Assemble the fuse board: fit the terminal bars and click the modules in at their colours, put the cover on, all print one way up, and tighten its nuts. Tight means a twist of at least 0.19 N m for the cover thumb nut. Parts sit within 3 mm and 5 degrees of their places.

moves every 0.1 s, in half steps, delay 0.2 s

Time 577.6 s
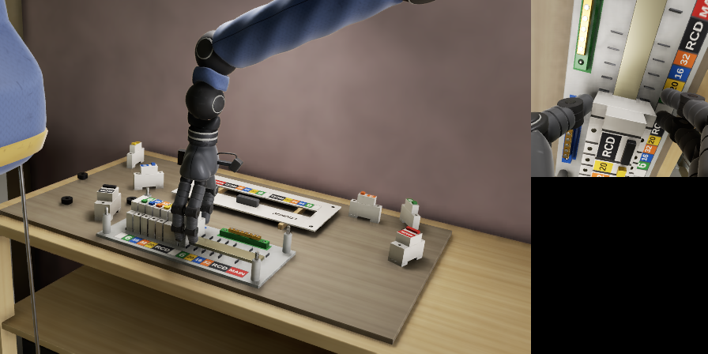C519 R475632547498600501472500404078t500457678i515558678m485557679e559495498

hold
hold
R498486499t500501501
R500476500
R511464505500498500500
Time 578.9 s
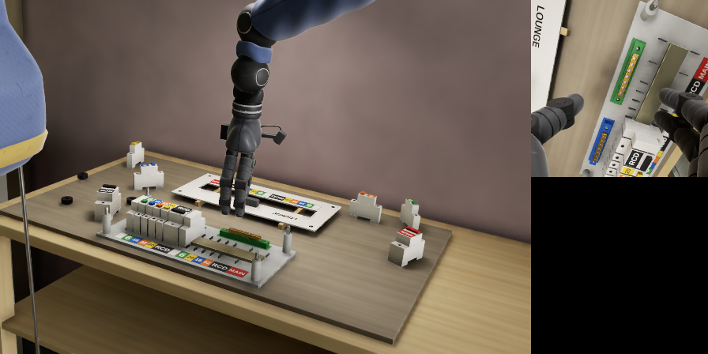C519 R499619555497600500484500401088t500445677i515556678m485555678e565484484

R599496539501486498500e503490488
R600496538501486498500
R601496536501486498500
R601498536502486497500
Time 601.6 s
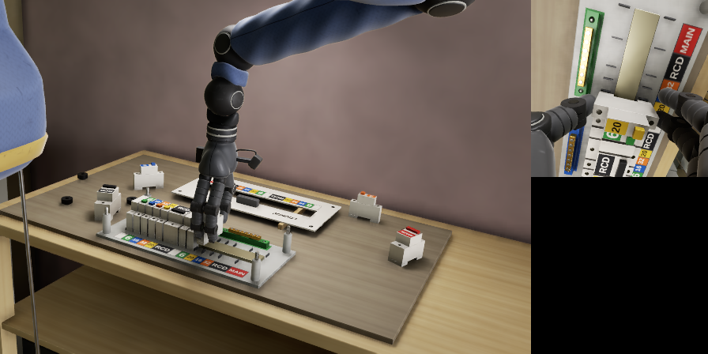C519 R485630543499600500472500404070t500461678i515556678m485553679e565499485

R496508499
R498506499
R498508499
R498510499
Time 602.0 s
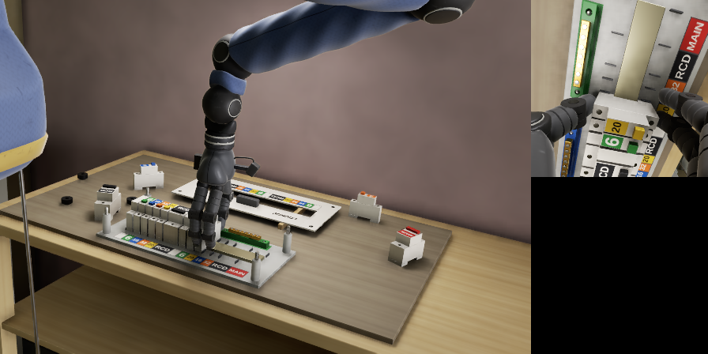C519 R484633543499600500472500404070t500461678i515556678m485553679e564501486

R498510499
hold
hold
hold
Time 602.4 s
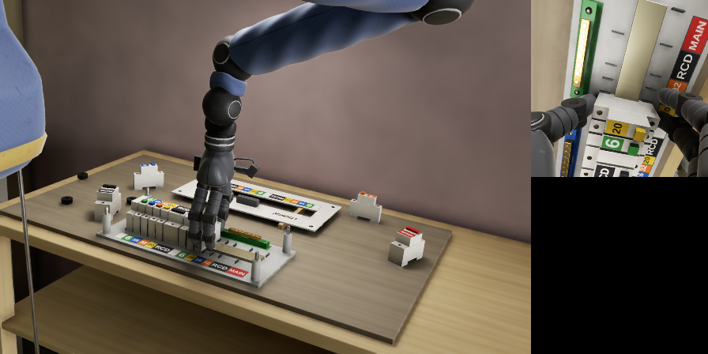C519 R484634543498600500472500404070t500462678i515556678m485553678e564502486

R498504496t500508499m500486500
R498498496t500499500m500499500
R497498498t500499500i500502500m500501500
R497496498t500498500i500503500m500503500
R496488495t500497500i500505500m500503500
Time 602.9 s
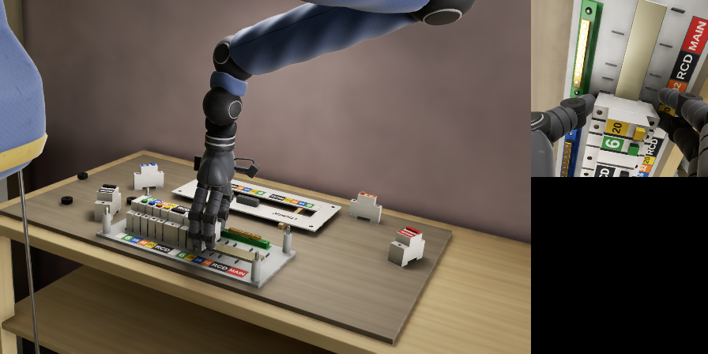C519 R484634543498600500472500404072t500460678i515556678m485554678e564501486

R496482492i500502500m500503500
R496484495t500498500i500498500m500501500
Ri500496500m500498500
Ri500497500
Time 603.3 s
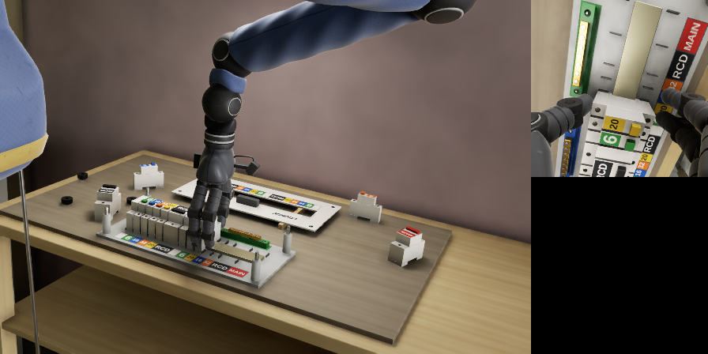C519 R484632542499600500472500404079t500456678i515559678m485558678e564501485

Rt500501500
hold
R497492498
R497482498t500501500e502490494
R493466503500496500500e502480497
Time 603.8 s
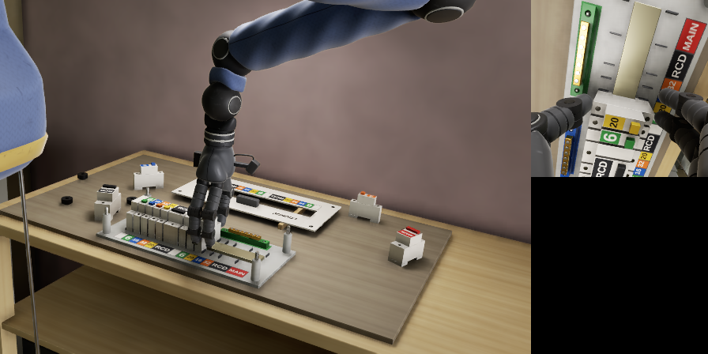C519 R484632542499600500472500404077t500456678i515556678m485556678e564500485

R489446509500490500500t500502500e502468501
R478438529500476500500t500493500e493464524
R461446558498452499500t500489499
R447464583498432499500t500489499
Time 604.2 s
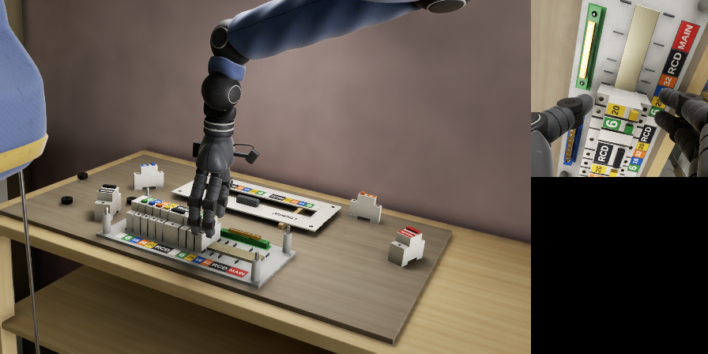C519 R483625543498600500475500403076t500457678i515556678m485556678e564496486

R443484592498424499500t500492499e453482599
R441496593500422500500t500496499e447486597
R439498591502422501500e444492590
R441498588503420499500e439494587
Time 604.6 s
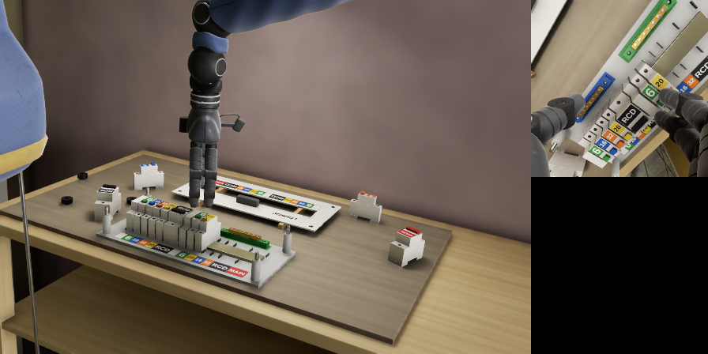C519 R474617559499600499522499402088t500446677i515556678m485556678e556490505

R442492591503420499500t500499500e437490583
R441496593502420501500e435492579
R439498591502422501500e433488575
R439498594503422499500e429486573
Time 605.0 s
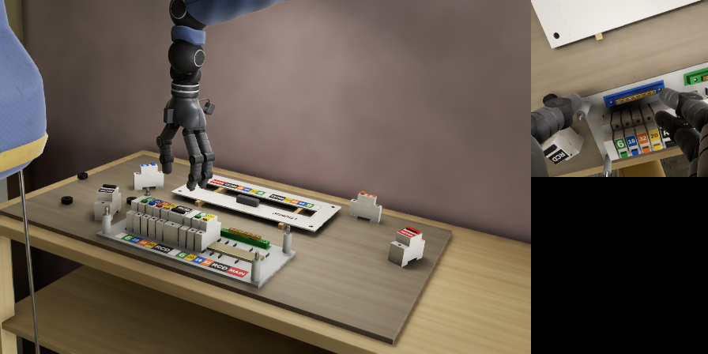C519 R461617580500600499574499433090t500443677i515556678m485556678e542487526

R441498593503420499500e423488571
R440496590502420501500e422486566
R442496591502422501500e420482562
R446500584503428499500
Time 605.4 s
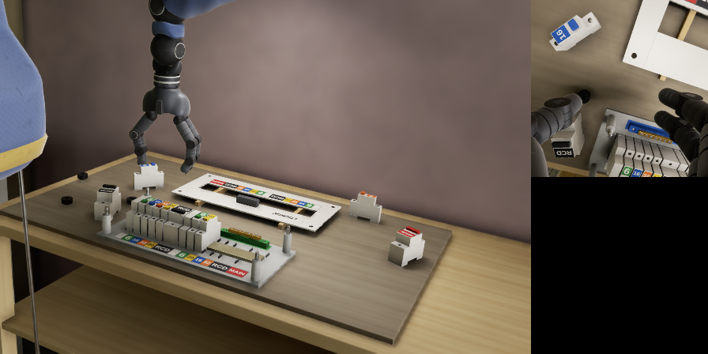C519 R450617599500600499598500480090t500443677i515556678m485556678e525483543

R454504573503438499500
R465512549502454501500
R481516526502474501500
R493516510503490499500
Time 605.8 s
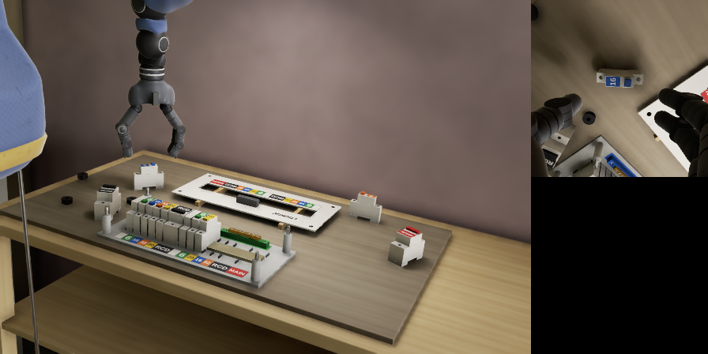C519 R437618620500600499591500542090t500443677i515556678m485556678e507480556

hold
hold
hold
hold
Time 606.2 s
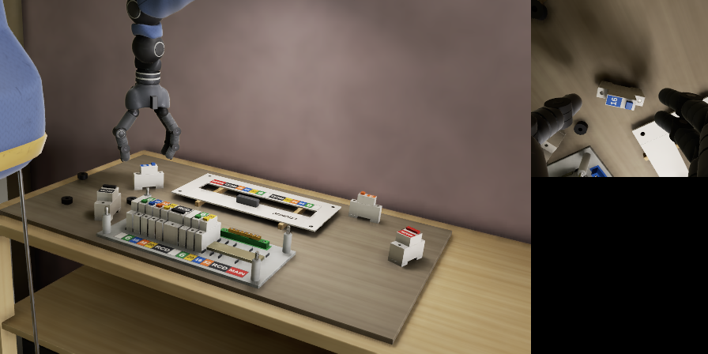C519 R434621624500600499585500553090t500443677i515556678m485556678e503481559

R497510498
R497524498
R497538498
R498548499
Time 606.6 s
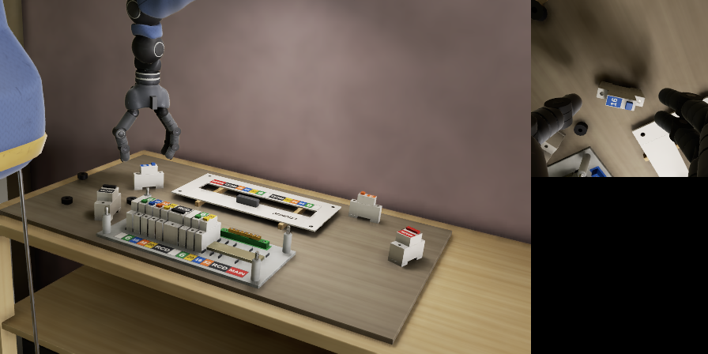C519 R434622624500600500585500552090t500443677i515556678m485556678e503482559

R498548499
R498536499
R497524498
R497512498
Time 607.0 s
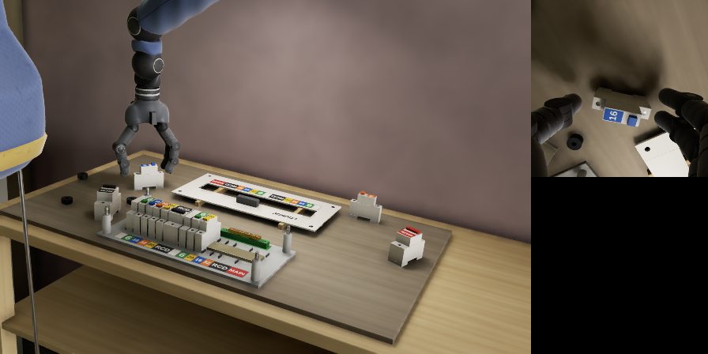C519 R434632624500600499585500552090t500443677i515556678m485556678e501489560

R497502498
hold
hold
hold
